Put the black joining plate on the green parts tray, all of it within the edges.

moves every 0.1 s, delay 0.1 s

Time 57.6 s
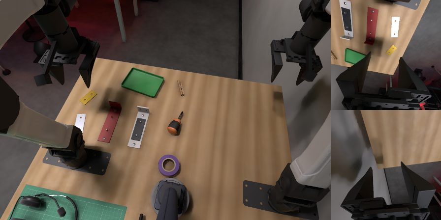C558 R598622354499600498402499519075 L439610340501600499402501519075

hold
L506502497
L515505494501500500500
L527509488
L538512483501500500460
L545516480501500501500
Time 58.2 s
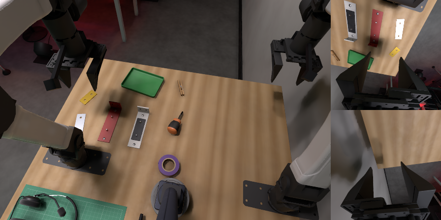C558 R598622354499600498402499519075 L446612338501600499402501519064

L546519480500500502500
L545522480
L544523479
L543527479500499502500
L541531481
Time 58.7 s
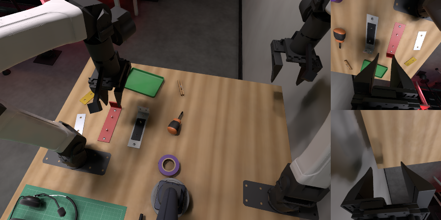C558 R598622354499600498402499519075 L467621329501600500402501519035

L535534484
L528536487
L518533491
L509529495501500502500
L502520498
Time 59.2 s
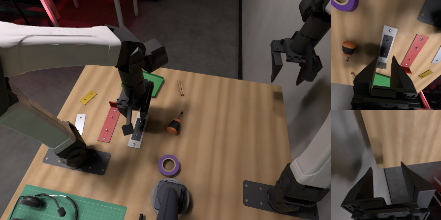C558 R598622354499600498402499519075 L482636324500600500402500518035

hold
L499506499
hold
hold
L498507500500501502500
L497511502500502502500
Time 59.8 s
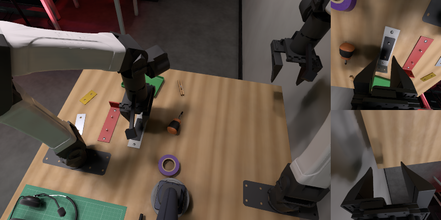C558 R598622354499600498402499519075 L482638324500600500402500518035

L496516503500503502500
L496519502500504501500
L497519502
L497518502
L497515501
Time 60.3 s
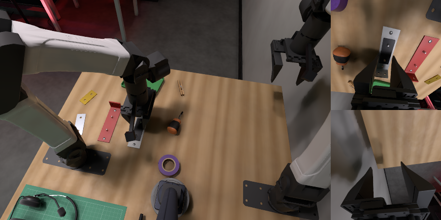C558 R598622354499600498402499519075 L482644324500600500402500522035

L497512501
L497510501
L497508501
L497508501
L497508501500500501465
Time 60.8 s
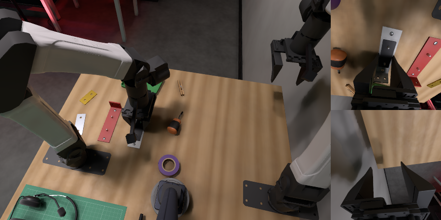C558 R598622354499600498402499519075 L482647324499600500403499522035

hold
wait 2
L499501502501500500500
L501494503
L501488503
L501483504502499499500
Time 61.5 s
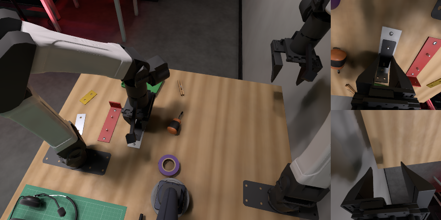C558 R598622354499600498402499519075 L481646324498600500402499522029

L502476505502492498500
L502469506502484499500
L500466516501478500500
L499467526501477500500
L498473536501477500500
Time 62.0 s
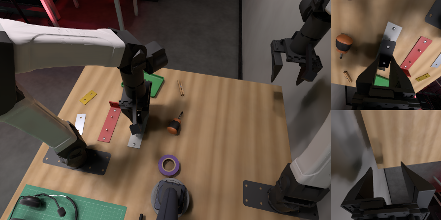C558 R598622354499600498402499519075 L481636327498600500400498503029

L499480542500478500500
L499489546500478501500
L500494549500478501500
L502498551501478500500
L502502553502478499500
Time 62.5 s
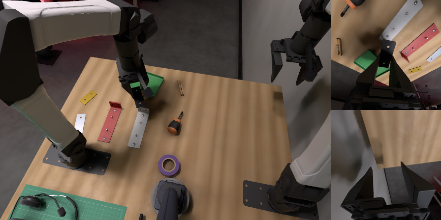C558 R598622354499600498402499519075 L481629347498600500405498469029

L501507552502478499500
L501511550501477499500
L501514546501478500500
L500516540501478500500
L499519527500481500500
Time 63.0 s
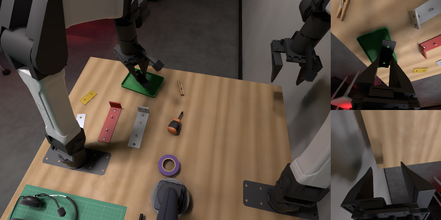C558 R598622354499600498402499519075 L481635369498600501423499436029

L498519515499485500500
L498514508499490500500
hold
hold
hold
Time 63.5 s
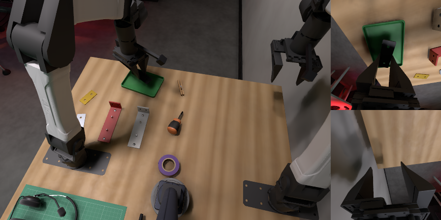C558 R598622354499600498402499519075 L481639374499600501432500426029

L499508500499492499500
L499511500500484498500
L499515499500480498500
L500514499500479498500
L501511501501482498500
L501509501501486498500
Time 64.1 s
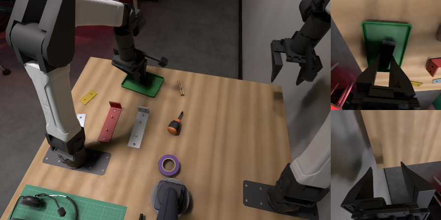C558 R598622354499600498402499519075 L481646373499600499452499412029

L501508501500491498500
L500508500
hold
L499508498
hold
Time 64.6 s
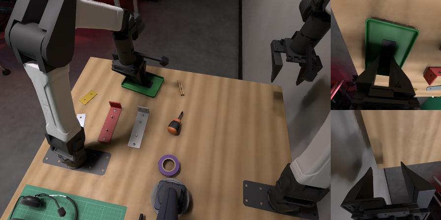C558 R598622354499600498402499519075 L481647373500600499460499408029

hold
L499504498498498500510
L499499499498498500506
L500493500499499499500
L501486504501499498500
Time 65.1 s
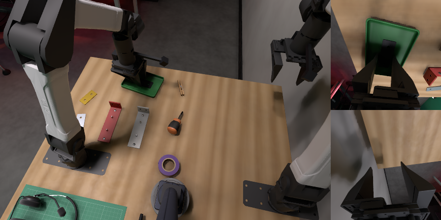C558 R598622354499600498402499519075 L481647373500600499460499408037

L502475506
L502463506503499498540
L503453505
L503450504
L501456503
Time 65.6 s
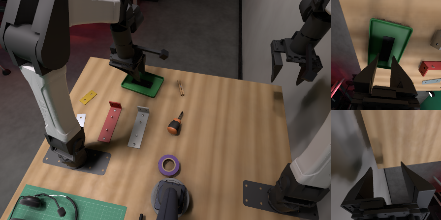C558 R598622354499600498402499519075 L481636373500600500461500408035

L500466502
L501479500
hold
hold
L501492502
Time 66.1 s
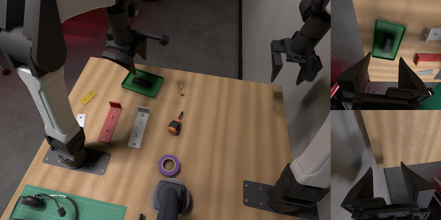C558 R598622354499600498402499519075 L481627373500600499461499408075

hold
hold
hold
hold
hold
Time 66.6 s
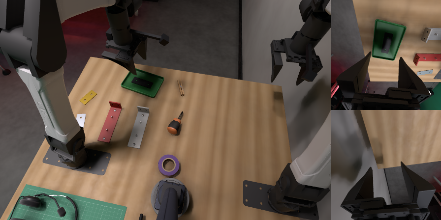C558 R598622354499600498402499519075 L481626374500600500461500408075

hold
hold
hold
hold
hold
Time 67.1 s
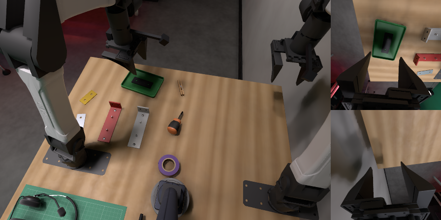C558 R598622354499600498402499519075 L481626374500600500461500408075

done
